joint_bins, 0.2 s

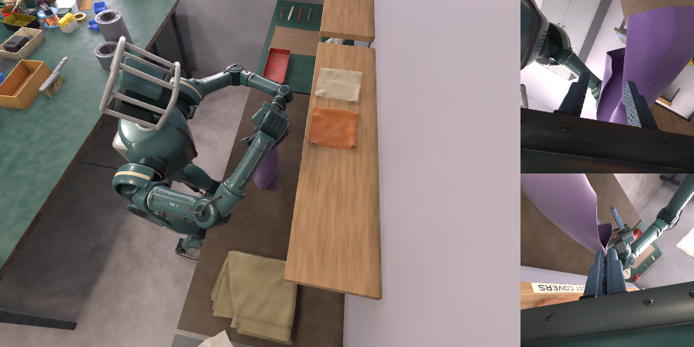R joints 107 17 -59 68 122 -100 -167, 442 5 1210, -16 60 -78, -79 40 47, 2. L joints 63 57 -57 96 152 -80 -63, 403 143 1019, -34 -92 -20, 93 -29 -23, 45. Torso joints 307. Base. Camera 524 -611 1929, -9 52 -85, 99 17 0

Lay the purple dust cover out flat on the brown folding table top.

127 125 129 124 128 124 124 10 129 127 128 128 128 128 129 104 128 128 128 128
